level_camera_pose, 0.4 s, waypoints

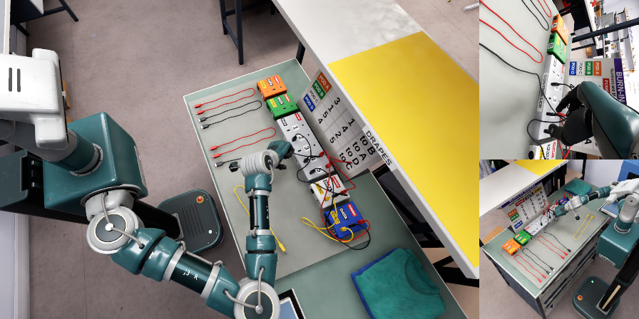R 119 751 298, 51 85 -12, 14 5 99, 13, tips 15 27 124, 15 66 125, 6 43 74, -10 40 66, -21 39 60. Base. Camera 1723, -5 92 38, 100 5 0
R530688325551585488514505599013t500500500i500500500m500500500r500500500l500500500 B500500500

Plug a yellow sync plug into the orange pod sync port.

R528688307537592511465503593012
